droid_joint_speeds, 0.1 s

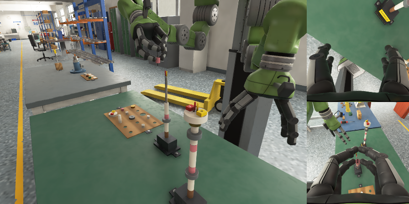R joints -29 39 54 26 87 -110 70, 543 279 326, -11 83 -55, 99 14 0, 0, tips 18 -5 146, 18 8 146, -18 12 146, -18 -14 147. L joints 50 -18 95 45 120 155 -146, 376 509 156, 15 3 -99, 82 -56 10, 126, tips 18 74 147, 18 -74 147, -18 -74 147, -18 74 147. Torso joints 610. Base. Camera 718 784 404, -27 -87 -41, -95 31 -4

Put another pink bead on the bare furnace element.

[-0.17, 0.39, -0.37, -0.20, -0.05, 0.11, -0.20, 1.00, 0.000, 0.000, 0.000, 0.000, 0.000, 0.000, 0.000, 0.000, 0.000, 0.000, 0.000, 0.000, 0.00, -0.01, 0.01, 0.00, -0.01, 0.00, 0.00, 0.00, 0.000, 0.000, 0.000, 0.000, 0.000, 0.000, 0.000, 0.000, 0.000, 0.000, 0.000, 0.000, -0.001, 0.000, 0.000, 0.00]
